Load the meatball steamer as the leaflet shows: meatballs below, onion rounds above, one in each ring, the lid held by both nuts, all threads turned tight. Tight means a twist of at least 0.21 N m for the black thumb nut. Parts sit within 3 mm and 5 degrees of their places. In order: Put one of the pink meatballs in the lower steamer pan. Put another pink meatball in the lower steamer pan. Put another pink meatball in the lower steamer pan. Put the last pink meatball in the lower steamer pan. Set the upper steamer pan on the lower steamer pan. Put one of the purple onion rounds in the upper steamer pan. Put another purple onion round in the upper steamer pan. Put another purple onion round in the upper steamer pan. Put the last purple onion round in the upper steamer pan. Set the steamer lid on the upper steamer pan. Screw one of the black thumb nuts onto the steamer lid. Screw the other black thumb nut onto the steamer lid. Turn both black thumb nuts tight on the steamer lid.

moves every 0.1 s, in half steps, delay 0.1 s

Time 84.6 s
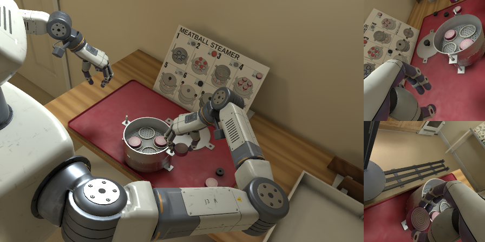C545 R519694421500600500400500501040t515519624i524574625m507574625r490542556l478541551e555646348 L448684473500600500400500501025t515473625i524433626m506433625r490460566l479461559e344626458

R424496587500474500500e442498614
R426506588500474500500e431496613
R426516588502474501500
R433532578503474499500
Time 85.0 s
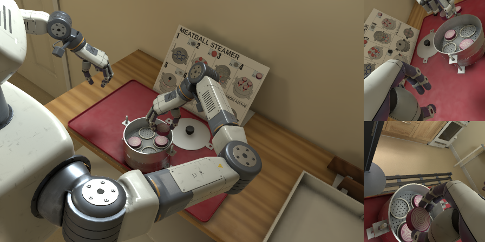C545 R502694441500600499402499479040t515519624i524574625m507574625r490543556l478542551e541646372 L448684473500600500400500501025t515473625i524433626m506433625r490460566l479461559e344627458

R448550561501476498500
R466550539501482498500
R485528517
hold
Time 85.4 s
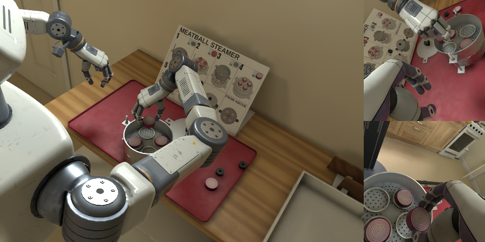C545 R494702450500600499405500468040t515519624i524574625m507574625r490543556l478542551e528648383 L447684473500600500400500501025t515473625i524433626m506433625r490460566l479461559e344627458

R501500498502500501500
hold
hold
hold
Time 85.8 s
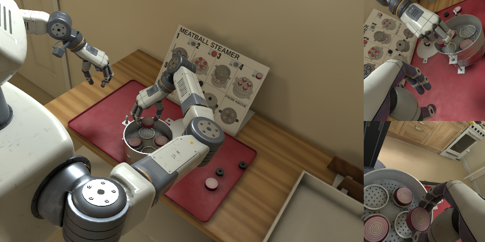C545 R494702450500600500405500467040t515519624i524574625m507574625r490543556l478542551e528648383 L448684472500600500400500501025t515473625i524433626m506433625r490460566l479461559e344627458

hold
R500524500
R500546500
R500554500
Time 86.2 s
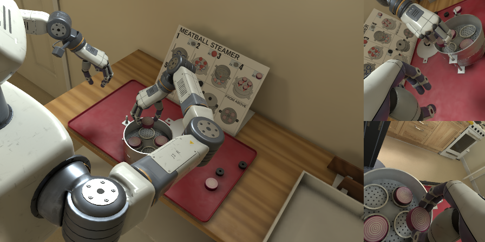C545 R494707450500600500405500467040t515519624i524574625m507574625r490543556l478542551e527651383 L448684472500600500400500501025t515473625i524433626m506433625r490460566l479461559e344627458

R501546503
R500536500
R498524499e495502506
R500512500e497498505
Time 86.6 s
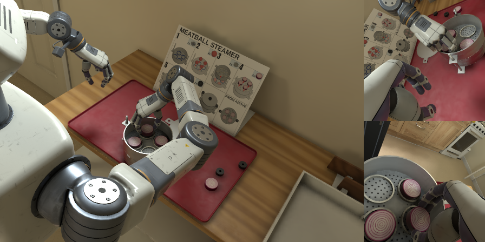C545 R494714450500600500405500467040t515519624i524574625m507574625r490543556l478542551e525654383 L448684473500600500400500501025t515473625i524433626m506433625r490460566l479461559e344627458

hold
hold
hold
Rt501506499i500497499m500497499
Rt501500500i500499500m500499500
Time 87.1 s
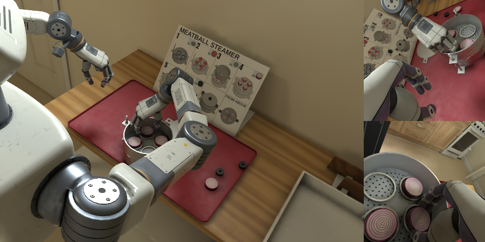C545 R494715450500600500406500467040t515519624i524574625m507574625r490543556l478542551e525653384 L448684473500600500400500501025t515473625i524433626m506433625r490460566l479461559e344627458

Rt500498500i500502500m500502500
R500500500500502500500t500496500i500504500m500505500
Rt499494500i500508500m500508500r500499502l500499501
R501498498i500506500r501496504l501498505
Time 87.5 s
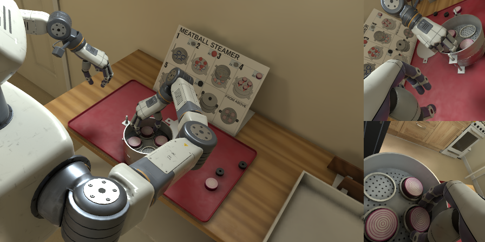C545 R494715450500600500405500468046t515516624i524577625m507577625r490543556l478542551e525653383 L448684473500600500400500501025t515473625i524433626m506433625r490460566l479461559e344627458

R501482498r500499505l500499503
R505464496500502500500t500499500r500499503l501498505
R521442486500510500500r500501504l500499504
R541430472500520500500
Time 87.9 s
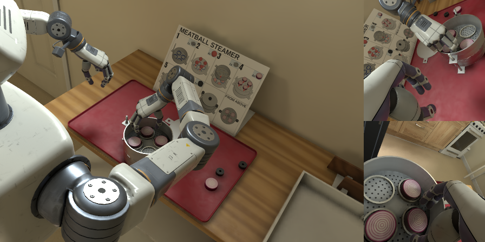C545 R495710449500600500405500469055t515512624i524582625m507582625r490541561l478540556e529651381 L448684473500600500400500501025t515473625i524433626m506433625r490460566l479461559e344627458

R563432456500524500500r500501503
R578448445499524502500r500500502l501500501e578478427
R587466441499524502500
R587478441500524500500r500499501l501500501
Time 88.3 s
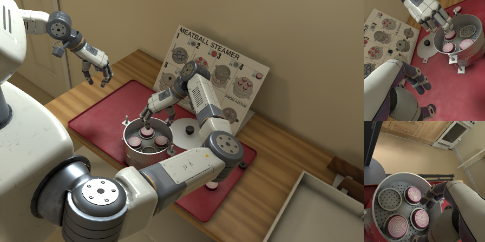C545 R508698440500600500401500485055t515511624i524582625m507582625r490541564l479539559e545647366 L448684472500600500400500501025t515473625i524433626m506433625r490460566l479461559e344627458

R585488440498524499500r500499501
R587494439498524499500
R589504440499524502500e539496419
R589512440499524502500r500500501e533496418
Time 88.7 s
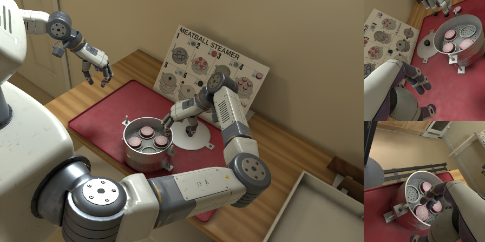C545 R526696428501600500400501503055t515511624i524582625m507582625r490540566l479539559e554647349 L448684473500600500400500501025t515473625i524433626m506433625r490460566l479461559e344627458

R587522441500524500500e527500422
R584532442500524500500e520504425
R579546446500524500500
R572560452500524500500
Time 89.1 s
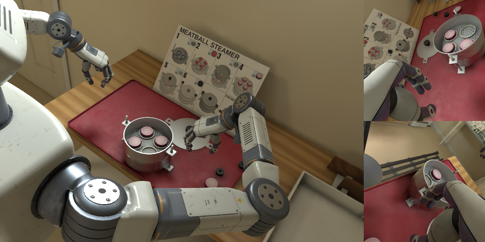C545 R543701416500600500402500520055t515511624i524582625m507582625r490540566l479539560e559648334 L448684473500600500400500501025t515473625i524433626m506433625r490460566l479461559e344627458

R554572465500524500500
R534574477498520499500
R514550489498512499500
hold
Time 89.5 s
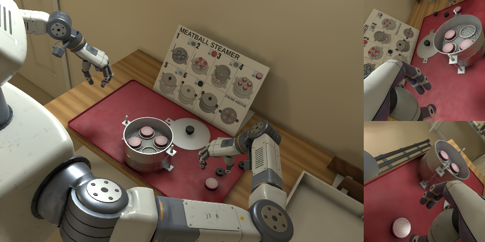C545 R553715409500600499406500534055t515511624i524582625m507582625r490540566l479539560e558652328 L448684472500600500400500501025t515473625i524433626m506433625r490460566l479461559e344627458

hold
R500498500
hold
R500518500
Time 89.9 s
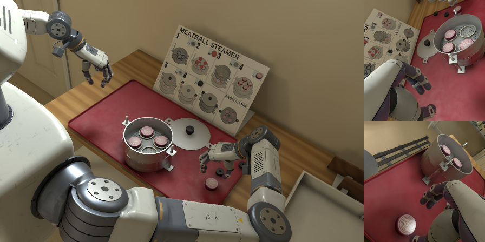C545 R553716409500600499406500535055t515511624i524582625m507582625r490540566l479539560e558652327 L448684473500600500400500501025t515473625i524433626m506433625r490460566l479461559e344627458

R500552500
R501570498502500501500e489524508
R501564498
R500542500
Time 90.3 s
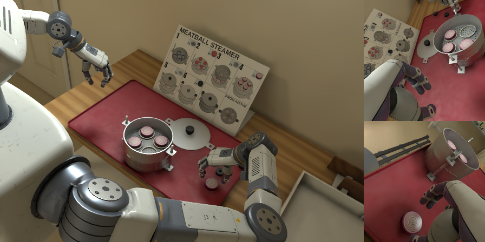C545 R553727409500600500406500535055t515511624i524582625m507582625r490540566l479539560e557657329 L448684473500600500400500501025t515473625i524433626m506433625r490460566l479461559e344627458

hold
R499504502
R500500500
hold
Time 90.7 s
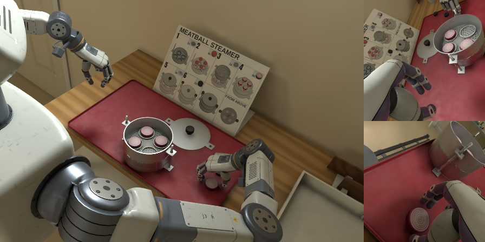C545 R553729409500600500406500535055t515511624i524582625m507582625r490540566l479539560e556658330 L448684473500600500400500501025t515473625i524433626m506433625r490460566l479461559e344627458

Rt500506500i500494500m500494500
Rt500502500i500499500m500499500
Rt500507500i499497500m500497500r500500499l500500499
Rt500504500i500495500m500495500r499500500l500499500
Rt500504500i500495500m500495500
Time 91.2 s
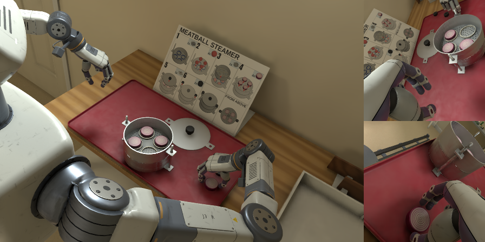C545 R553729409500600500406500535045t515517624i524578625m507578625r490540566l479539559e556658330 L448684473500600500400500501025t515473625i524433626m506433625r490460566l479461559e344627458

Rt500504500i500495500m500495500
Rt500501500i500499500m500499500
Rt500506499i500498500m500498499r501500499l500501499
Rt501510498i499496499m499496498r501500497l501500497
Rt501511498i499495499l501500497
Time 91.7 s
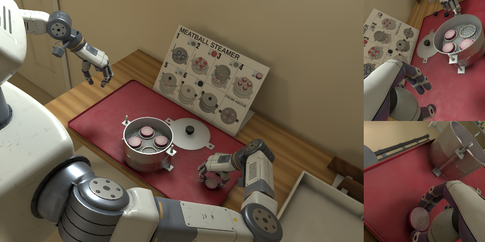C545 R553729409500600500406500535041t515519624i524575625m507574625r490540566l479539559e556658330 L448684473500600500400500501025t515473625i524433626m506433625r490460566l479461559e344627458

R500496500t501511498i499493499m500494499r500500497l501500497
R500480500500498500500r500500497l501500497
R497458501500496500500
R487428504500490500500r500500497l500500498
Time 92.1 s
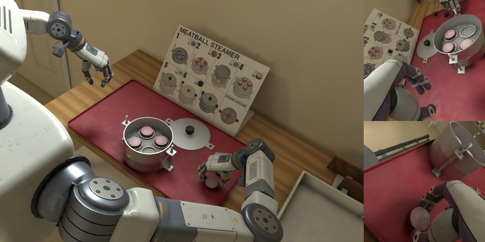C545 R553726409500600500406500534039t515519624i524574625m506574625r491540561l480539555e557656329 L448684473500600500400500501025t515473625i524433626m506433625r490460566l479461559e344627458

R471406508500484500500
R453402516500482500500r499500497l500501498e512460511
R435412521498482499500
R419426526498480499500
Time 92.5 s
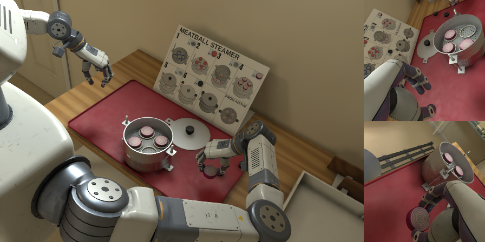C545 R544707411501600500403500523039t515519624i524574625m506574625r490540558l479540553e559649330 L448684472500600500400500501025t515473625i524433626m506433625r490460566l479461559e344627458

R411438529500480500500r500501499l500501499
R403452531499482502500
R398462533499482502500
R394474536499482502500r500501499l500501499e483494563
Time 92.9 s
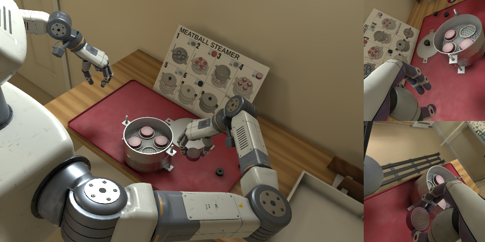C545 R528697417500600500401500511039t515519624i524574625m506574625r490541557l479541552e557648339 L448684473500600500400500501025t515473625i524433626m506433625r490460566l479461559e344627458

R394482536500482500500
R392492535500480500500
R398506533500482500500t500511498r500501499
R426534525500486500500
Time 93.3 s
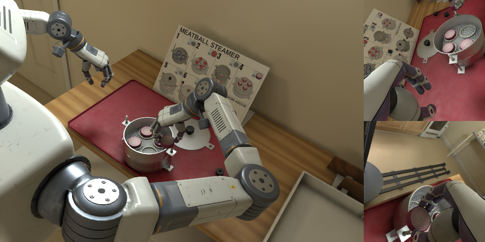C545 R504695425501600500400501496039t515519624i524574625m506574625r490542556l478542551e552648353 L448684473500600500400500501025t515473625i524433626m506433625r490460566l479461559e344627458

R457556514
R485544503
R497520501501500503500
hold
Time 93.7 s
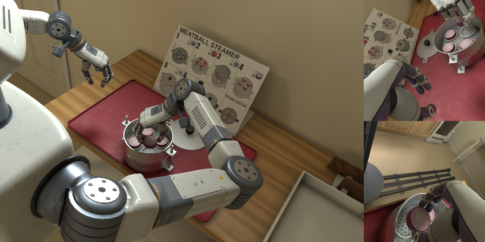C545 R498702427501600500400501493039t514519624i524574625m506574625r490542556l478542551e549653357 L448684473500600500400500501025t515473625i524433626m506433625r490460566l479461559e344627458

hold
R498498499
R498512499
R500536500e497506501
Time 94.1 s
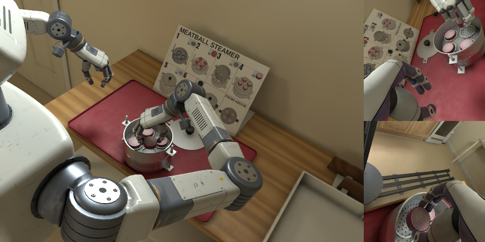C545 R498702427500600500400500493039t514519624i524574625m506574625r490542556l478542551e549653357 L448684473500600500400500501025t515473625i524433626m506433625r490460566l479461559e344627458

R500552500e494516499
R500548500
R500540500
R500530500
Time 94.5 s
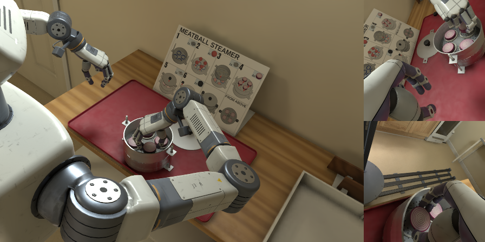C545 R498713427500600500400500493039t514519624i524574625m506574625r490542556l478542551e547657356 L448684473500600500400500501025t515473625i524433626m506433625r490460566l479461559e344627458

R500518500
R500508500501500498500
hold
hold
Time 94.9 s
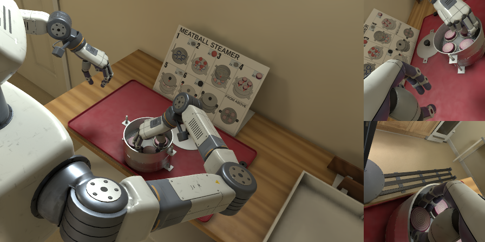C545 R498715427500600500400500493039t514519624i524574625m506574625r490542556l478542551e547658356 L448684473500600500400500501025t515473625i524433626m506433625r490460566l479461559e344627458

hold
Rt501506499i500497499m500497499
Rt500499500i500499500m500499500
Rt500498500i500502500m500502500
R500500500500502500500t500496500i500505500m500505500
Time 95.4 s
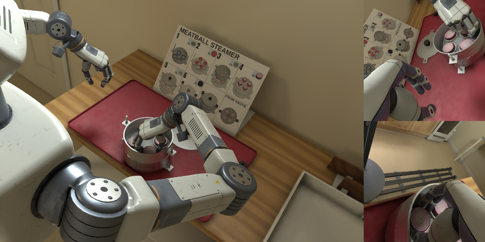C545 R498715427500600500400500493043t514517624i524575625m506575625r490542556l478542551e547658356 L448684473500600500400500501025t515473625i524433626m506433625r490460566l479461559e344627458

Rt500494500i500508500m500508500r500499502l500499501
Ri500506500r500497503l501497503
Ri500503500r500499506l501498505
Rr500499504
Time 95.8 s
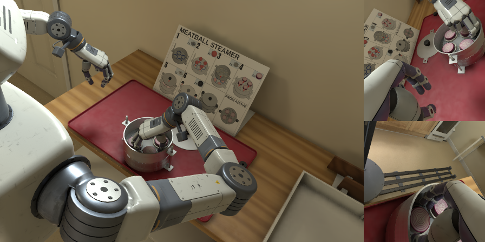C545 R498715427500600500400500494055t514512624i524582625m507582625r490540559l479539554e547658356 L448684473500600500400500501025t515473625i524433626m506433625r490460566l479461559e344627458

Rt501500500r500500503l500500502
Rr500500502l500500502
Rr500500502
R500490500500504500500r500500502l500500502
R502472501500510500500r500500502l500500502
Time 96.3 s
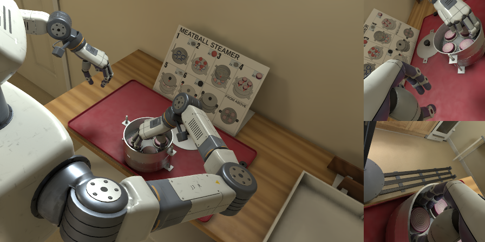C545 R498715427500600500400500494055t515512624i524582625m507582625r490540564l479539557e547658356 L448684473500600500400500501025t515473625i524433626m506433625r490460566l479461559e344627458

R508452506500518500500r500500502
R512440515500528500500l500500502
R525440526500536500500e519466489
R533446537499538502500
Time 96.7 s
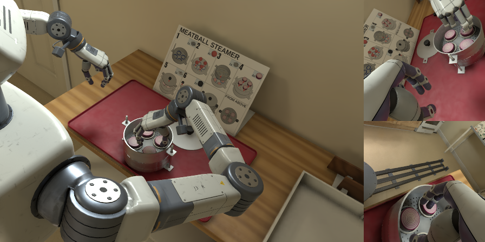C545 R500704430501600500401501513055t515512624i524582625m507582625r490540566l478539560e550653354 L448684472500600500400500501025t515473625i524433626m506433625r490460566l479461559e344627458

R541456543499540502500
R544468550500540500500
R550476552501538498500
R550482555502538501500
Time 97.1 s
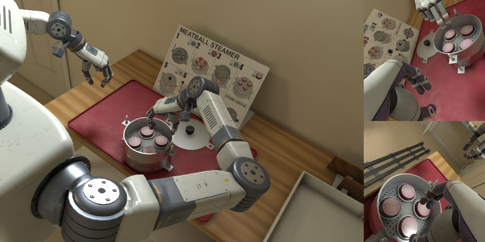C545 R509696439500600500408500539055t515512624i524582625m507582625r490540566l478539560e551649355 L448684473500600500400500501025t515473625i524433626m506433625r490460566l479461559e344627458

R552490556502540501500
R550498555500540500500
R549504557501538498500e493488519
R549510557501538498500
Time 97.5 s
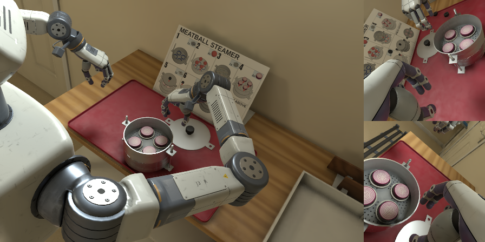C545 R520695451500600500422500563055t515512624i524582625m507582625r490540566l478539560e550647358 L448684473500600500400500501025t515473625i524433626m506433625r490460566l479461559e344626458

R550518555501538498500
R547526553500540500500
R545536548502540501500
R539546542503538499500
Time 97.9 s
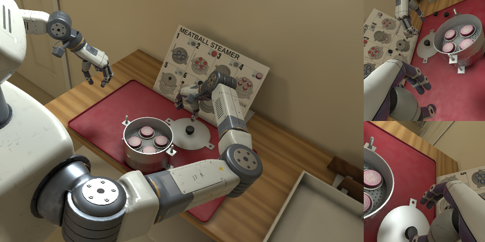C545 R530700462499600500443500582055t515512624i524582625m506582625r490540566l478539560e547648363 L448684473500600500400500501025t515473625i524433626m506433625r490460566l479461559e344626458

R532556534501538498500
R519564523501538498500
R511554513501530498500e495514502
R504530505
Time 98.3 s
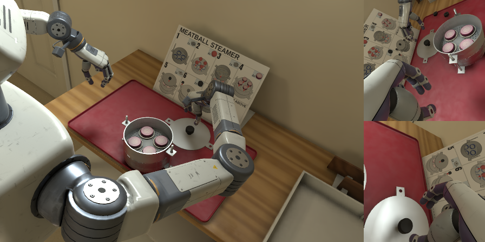C545 R535712467500600500465500594055t515512624i524582625m506582625r490540566l478539560e544652365 L448684473500600500400500501025t515473625i524433626m506433625r490460566l479461559e344626458

hold
R498500499500500500500
R498500499
R500506500t500505500i500495500m500495500
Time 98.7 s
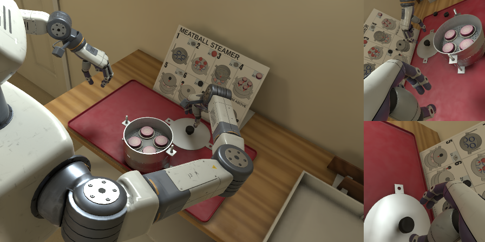C545 R535713467500600500466500594055t515512624i524582625m506582625r490540566l478539560e544652365 L448684473500600500400500501025t515473625i524433626m506433625r490460566l479461559e344627458

R500536500
R500566500t500503500i500499500m500499500
R500572500t500507500i500497500m500498500r500500499l501500498
R502554501t500501500i500499500r499500500l501500500
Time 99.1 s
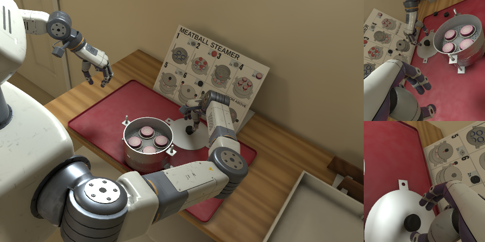C545 R535723467500600500466500594047t515517624i524578625m506578625r490540566l479539560e541657366 L448684473500600500400500501025t515473625i524433626m506433625r490460566l479461559e344627458

R500530500t500505500i499496500m500496500r500501499l500500499
Rt500498500i499500500m500499500r500500501l500500501
Ri500501500m500501500
Ri501501500
